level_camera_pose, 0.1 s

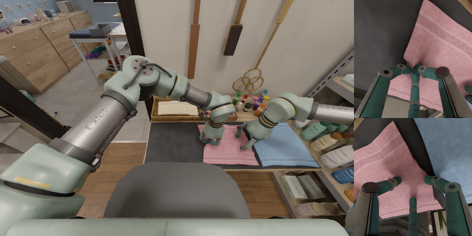R 329 514 294, -15 99 0, 50 8 -86, 56, tips 0 -36 147, 31 18 147, -31 18 147. L 162 523 301, 4 100 1, 49 -2 87, 2, tips 0 10 143, 7 -6 142, -7 2 140. Base. Head 0 49. Camera 540, 0 75 66, 100 0 0
R582629323485599500550508414056t500500500i500500500m500500500 L541631325504600501549498587002t500500500i500500500m500500500 B500500500 E500500

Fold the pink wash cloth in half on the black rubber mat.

R582630323485599500550508414056 L541631325504600501549498587018t500480487i475517479m525508481
